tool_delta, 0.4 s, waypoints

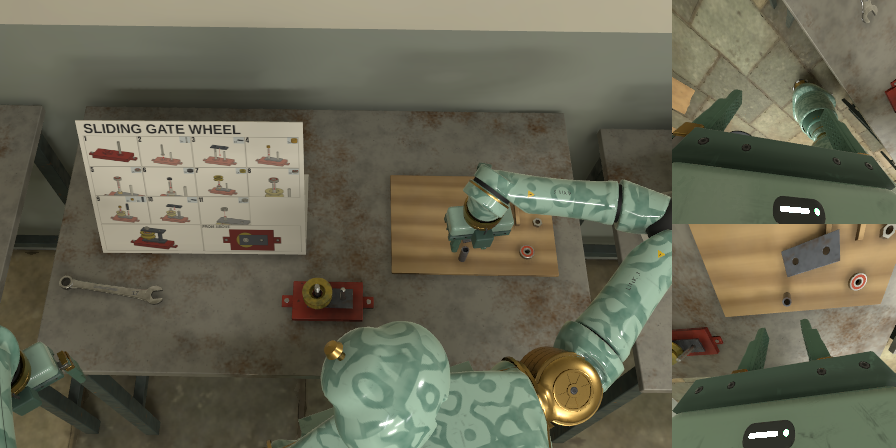R 249 1257 581, -2 100 0, 99 2 12, 46. L -441 1080 251, 0 100 0, 84 0 54, 110. Base. Camera 2222, 0 90 44, 100 0 0

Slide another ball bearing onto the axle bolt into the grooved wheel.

R514617507499500521500 L500500500500500500500 B500500500
